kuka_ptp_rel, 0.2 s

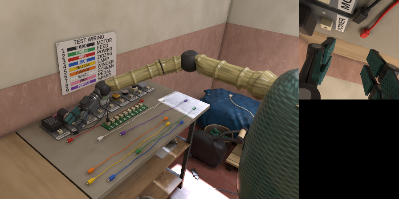R joints 90 25 68 67 -14 -37 94, 957 58 77, 14 86 -49, -99 15 -3, 55. Torso joints 680. Base. Camera 239 750 773, 36 -79 -50, -89 -46 7

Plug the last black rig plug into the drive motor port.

PTP_REL {A1 2.21, A2 0.77, A3 -3.11, A4 4.44, A5 0.76, A6 8.95, A7 5.19}
